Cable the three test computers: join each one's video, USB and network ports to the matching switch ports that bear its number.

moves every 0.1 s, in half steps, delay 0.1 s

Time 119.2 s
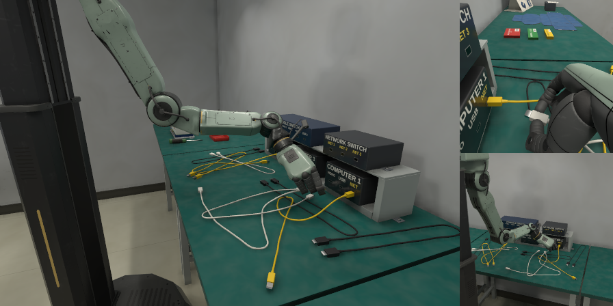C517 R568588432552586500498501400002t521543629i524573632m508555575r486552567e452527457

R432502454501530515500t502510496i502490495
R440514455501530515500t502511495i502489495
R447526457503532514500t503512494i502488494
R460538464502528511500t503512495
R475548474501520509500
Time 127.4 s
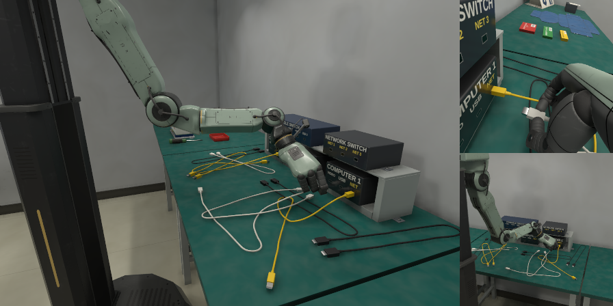C517 R571589435540591508519500402000t522546628i524574630m508554576r487552567e453526456

R539514516
R524510509
R509504503
hold
hold
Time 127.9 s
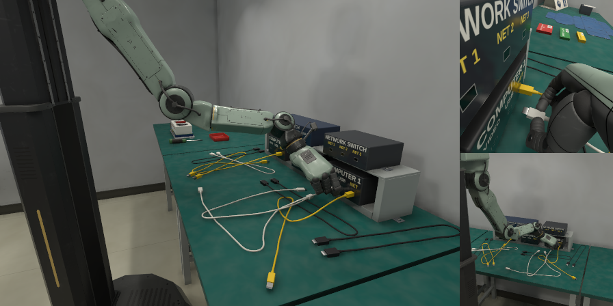C517 R580592439541591510525500403000t522546628i524574630m508554576r487552567e462522457

hold
hold
R511502506499500504500
R518502509499498508500
R518500509499498508500
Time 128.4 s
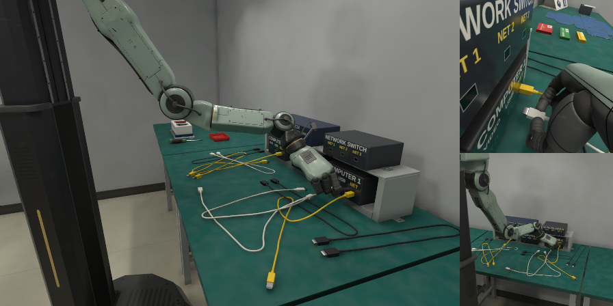C517 R581592439540591510525500403000t522546628i524574630m508554576r487552567e463521457

R511500506500498506500
R509500505499500504500
R508500503
R509498503500500500500
R508500503501500498500
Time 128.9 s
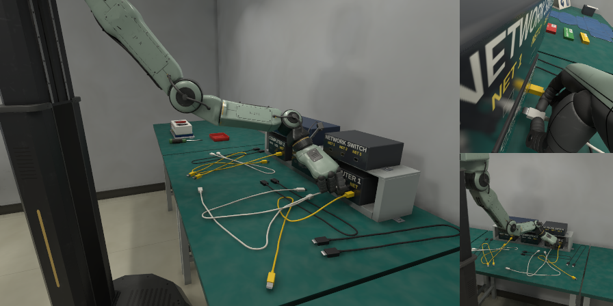C517 R584592441535593510525500403000t522546628i524574630m508554576r487552567e470516458

R507498505503506492500
R506496507503510486500
R507496505502508490500
hold
hold
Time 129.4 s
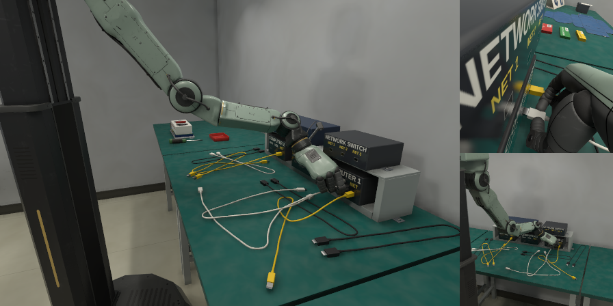C517 R585592441542590509520501402000t521546628i524574630m508554576r487552567e469517459

hold
R508498503t505522486i505478487
R509498503t505523485i505477486
Ri505476486
R511496504
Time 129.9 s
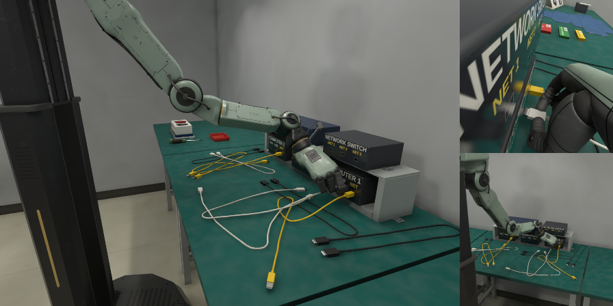C517 R585592441542590509520501402000t521546627i524574630m508554576r487552567e470516459

hold
R511496506
hold
hold
R506498502t506522487i505477487
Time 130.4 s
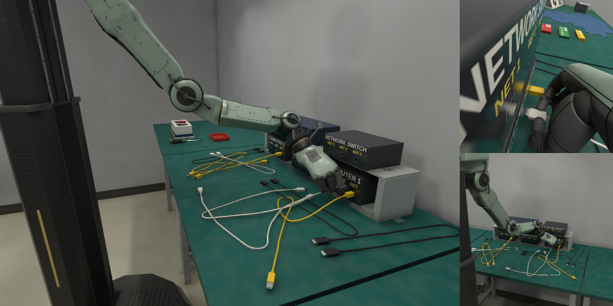C517 R585592441542590509519501402000t520546627i524574630m508554576r487552567e470516459

R498498499t505520488i504479488
R491500497500500500500t505519489i504480489
R485500494i504481490
R485500494t505518490
R487500495t504517490i500482490
